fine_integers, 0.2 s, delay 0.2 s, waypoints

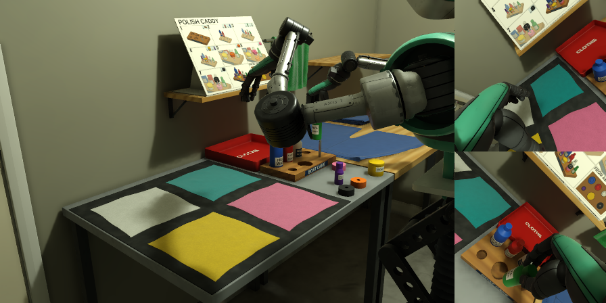R 546 -252 1022, 0 0 -100, 99 13 0, 14, tips 16 31 124, 21 59 125, 4 61 126, -12 54 121, -28 56 109. L 522 85 1136, 0 0 -100, -100 0 0, 96, tips 15 12 123, 21 -106 124, 4 -106 125, -13 -107 122, -28 -104 102. Base. Camera -217 1057 1365, 65 -70 -30, -74 -67 -3
54608,-25205,102214,-20727,-23570,9,1416,1641,3057,12400,2149,5894,12535,381,6053,12558,-1246,5393,12132,-2756,5568,10910,52207,8489,113619,-22203,22192,-44,9600,1512,1201,12309,2106,-10570,12422,401,-10624,12528,-1250,-10686,12156,-2811,-10442,10219,0,0,0

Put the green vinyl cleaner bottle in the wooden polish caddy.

56698,-27320,102674,-19031,-24957,13,83,1742,4588,11900,2070,4989,12148,391,5386,12243,-1246,5387,12134,-2742,5658,10912,52145,8460,113680,-22230,22208,12,9600,1512,1200,12309,2106,-10570,12422,401,-10625,12528,-1250,-10687,12156,-2811,-10442,10219,-6,-1,0
